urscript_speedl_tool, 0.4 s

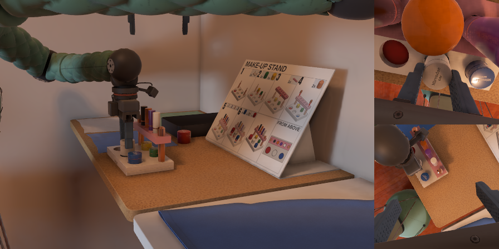R -65 -8 973, -3 93 37, 100 0 8, 108. L -164 293 1091, -1 100 0, 39 0 -92, 37. Base. Camera 354, 0 22 98, 100 0 0

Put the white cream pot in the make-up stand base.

speedl(in_tool([0.000, 0.000, 0.000, 0.00, 0.00, 0.00]), a=5) # right
rq_move(4) # right
speedl(in_tool([0.000, -0.001, 0.028, 0.00, 0.00, 0.00]), a=5) # left
rq_move(176) # left
set_base([0.000, 0.000, 0.000])
